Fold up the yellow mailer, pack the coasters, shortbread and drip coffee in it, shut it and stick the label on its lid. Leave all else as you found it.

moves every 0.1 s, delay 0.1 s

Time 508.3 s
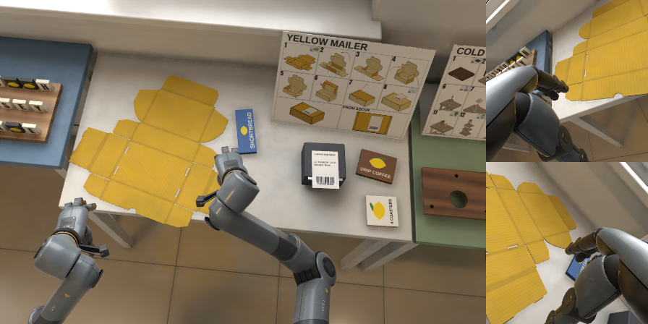C568 R488786350500600500481500598096t517487622i529606624m506607625r482607621e545801291 L402784315501600500519500402096t517513622i529394623m506393625r482393621e372805243

hold
R500498500 L500498500
R500495500e500495500 L500494500e500495500
R500490500e500489499 L500489500e500489499
R500484499e500484499 L500485500e500484499
R500480499e500480500 L500481499e500481500
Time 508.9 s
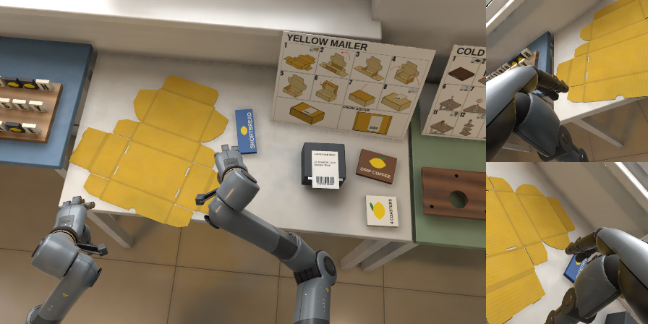C568 R488781350500600500481500598096t517487622i529606624m506607625r482607621e545797291 L402779315501600500519500402096t517513622i529394623m506393625r482393621e372800243

R500476500e499477502 L500476499e500478502
R500475500e499477502 L501474500e500477503
R500476500e499478501 L500476500e500477502
R500478500e500479500 L500479500e500479500
R500479500e500479500 L500479500e500479500
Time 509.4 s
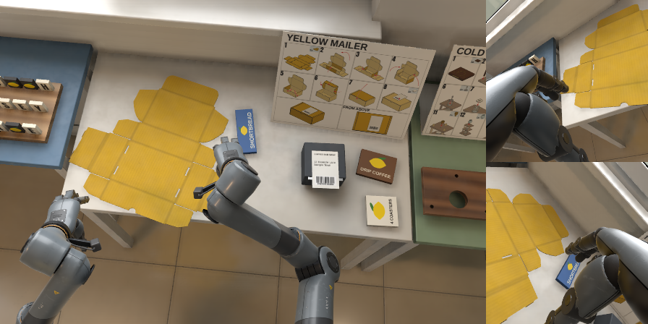C568 R488769350500600500481500598096t517487622i529606624m506607625r482607621e545787291 L402767315501600500519500402096t517513622i529394623m506393625r482393621e372790244

R500479500e500480500 L500479500e500480500
R500479500e500479500 L500479500e500479500
R500478500e500479500 L500479500e500479500
R500480500e500480500 L500480500e500480499
R500480500e500480500 L500480500e500480500
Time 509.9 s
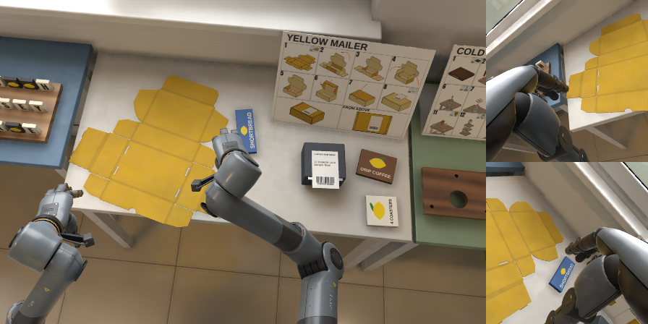C568 R488757350500600500481500598096t517487622i529606624m506607625r482607621e545775292 L402756315501600500519500402096t517513622i529394623m506393625r482393621e372778244

R500480500e500480500 L500480500e500480500
R500479500e500480500 L500479499e500480500
R500480499e500480500 L500480499e500480500
R500481499e501481499 L501481500e500481499
R500481500e501480499 L500481500e500480499
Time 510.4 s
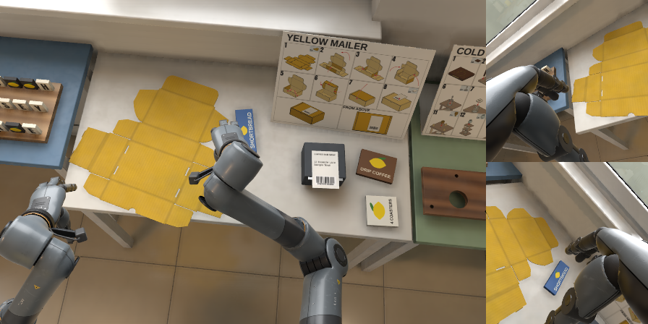C568 R488746350500600500481500598096t517487622i529606624m506607625r482607621e545764292 L402745315501600500519500402096t517513622i529394623m506393625r482393621e372767244

R500480500e500479500 L500480500e500479499
R500479500e500479500 L500478500e500479500
R500479500e500480500 L500479500e500479500
R500483500e501482498 L500484500e500482497
R500489500e502487497 L500490500e500487496
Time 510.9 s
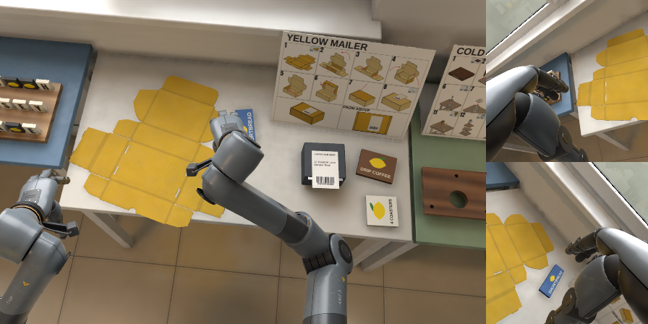C568 R488735350500600500481500598096t517487622i529606624m506607625r482607621e545752291 L402733315501600500519500402096t517513622i529394623m506393625r482393621e372756244

R500495500e501493498 L500494500e500493498
L500498500
hold
hold
hold
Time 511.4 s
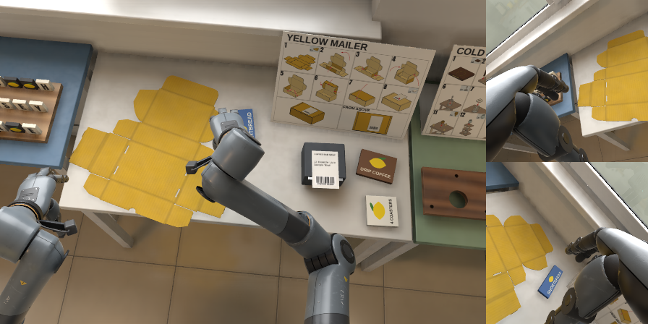C568 R488734350500600500481500598096t517487622i529606623m506607625r482607621e545749291 L402732315501600500519500402096t517513622i529394623m506393625r482393621e372752242

R500499499
B500500503
B500500512
B500500524
L499500499 B500500537
R498499499 L498500498 B500500547
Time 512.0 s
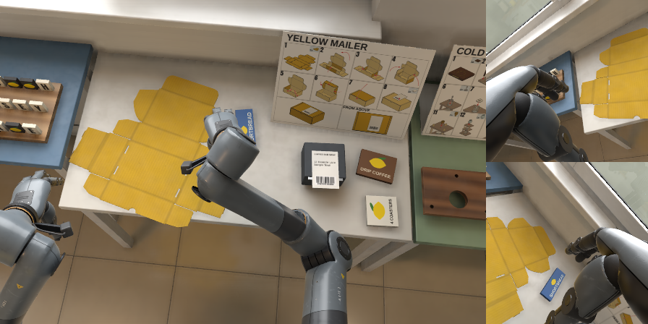C568 R483733351500600500478500598096t517487622i529606624m506607625r482607621e542749293 L399731313500600500523500403096t517513622i529394623m506393625r482393621e370752239

R498499499 B500500556
L499499499 B500500563
R499500500 B500500568
B500500573
L499500499 B500500577
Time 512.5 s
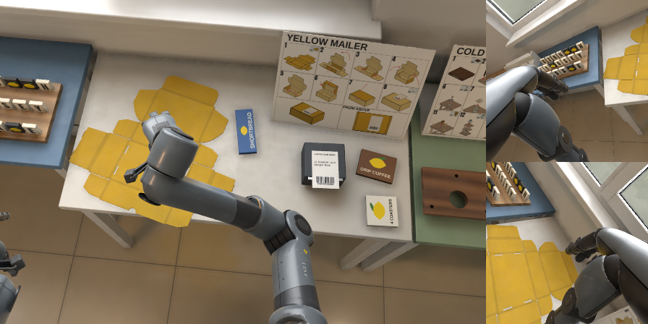C568 R449733347500600500458500591096t517487622i529606624m506607625r482607621e520749304 L376731292501600500543500410096t517513622i529394623m506393625r482393621e364752214

B500500578
R500499499 B500500576
B500500573
B500500569
B500500563
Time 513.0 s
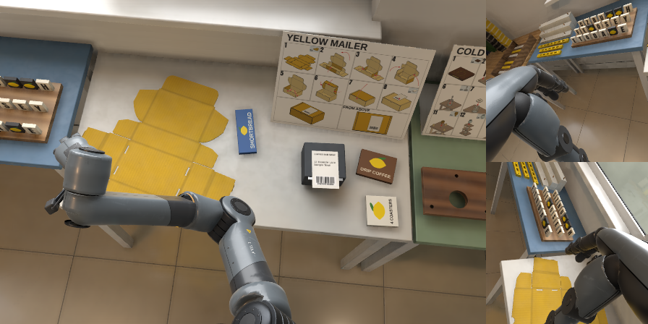C568 R408733332501600500433500575096t517487622i529606623m506607625r482607621e488748311 L353732258501600500567500426096t517513622i529394623m506393625r482393621e365752180

L501500501 B500500554
B500500544
R502500501 B500500534
L501499501 B500500523
L501499501 B500500511
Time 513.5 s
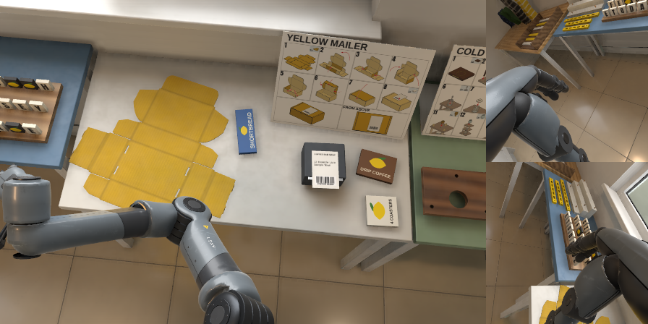C568 R383733316501600500420500560096t517487622i529606623m506607625r482607621e466749311 L344732232500600501580500440096t517513622i529394623m506393625r482393621e370752158

R501500502 L501499502 B504500503
B514500500
L499501502 B527500499
B540500499
B550500500
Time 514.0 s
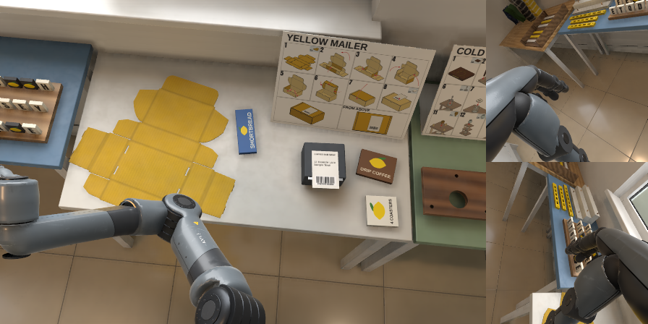C568 R378732317500600500419500559096t517487622i529606624m506607625r482607621e459749314 L340731233500600501581501442096t517513622i529394623m506393625r482393621e366752160

B556500500
B559500500
R501499499 B560500500
B556500501
B549500501
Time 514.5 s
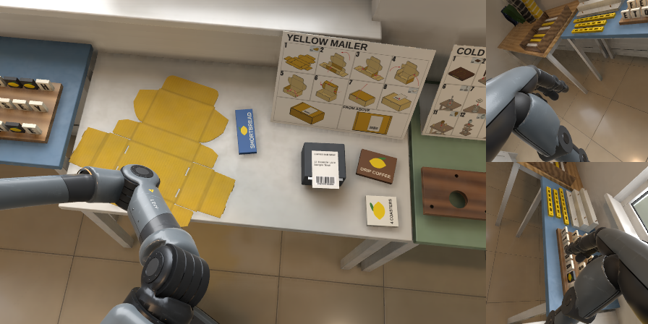C568 R352733336500600500419500559096t517487622i529606624m506607625r482607621e435749332 L314731251500600500581500442096t517513622i529394623m506393625r482393621e341752178

B540500500
B528500500
B514500500
B504500497
B500500491
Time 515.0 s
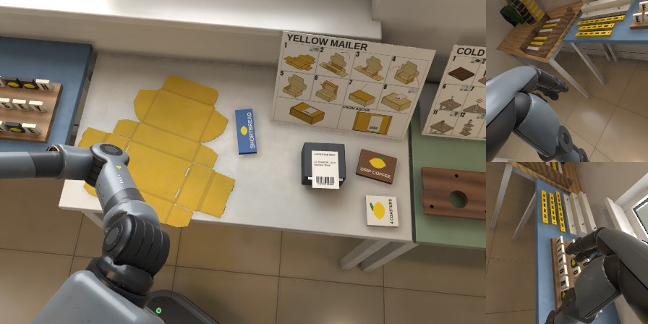C568 R335734347501600500419501558096t517487622i529606623m506607625r482607621e419749343 L298732263501600500581499442096t517513622i529394623m506393625r482393621e326752189

B499500481
R500501502 B499500470
R500501503 B500500461
R502500502 L501500502 B500500453
B500500447
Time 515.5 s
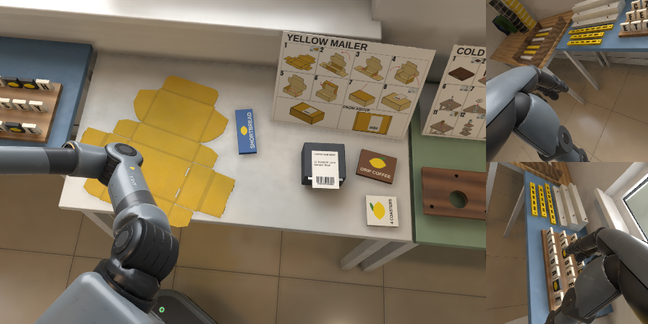C568 R346733354501600500424500565096t517487622i529606623m506607625r482607621e428749344 L301732273501600500576500436096t517513622i529394623m506393625r482393621e323752198

L501499500 B500500440
B500500434
L500500501 B500500429
R501500501 L501500501 B500500425
B500500422
